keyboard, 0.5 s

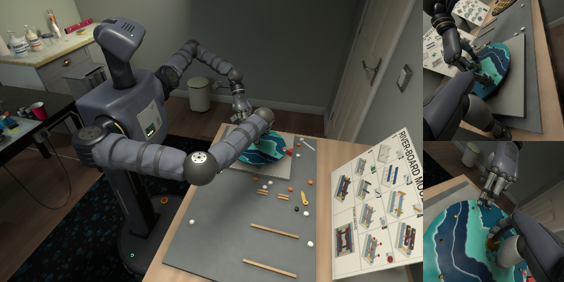R 159 672 792, 0 100 0, 18 0 98, 18, tips 11 30 124, 25 61 125, 6 65 125, -10 43 56, -22 42 51. L 101 679 941, 3 99 -10, -21 10 97, 96, tips 15 12 123, 24 -106 124, 6 -106 125, -10 -40 66, -21 -39 60. Base. Camera 742, -3 64 77, 100 5 0

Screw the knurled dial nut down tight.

R> e9 x15 thumb 2 0 -1 middle 0 -1 -1
